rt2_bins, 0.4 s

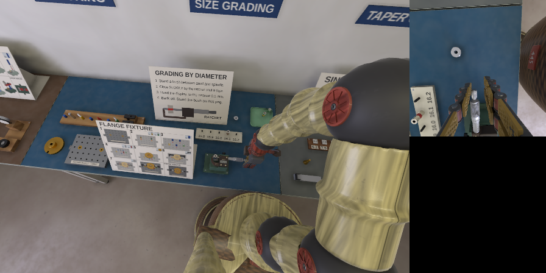R 334 76 86, 0 1 -100, -99 -16 0, 27. Camera 34 209 937, 40 11 -91, 27 -96 0

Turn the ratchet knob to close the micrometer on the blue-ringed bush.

0 128 128 114 128 128 128 205
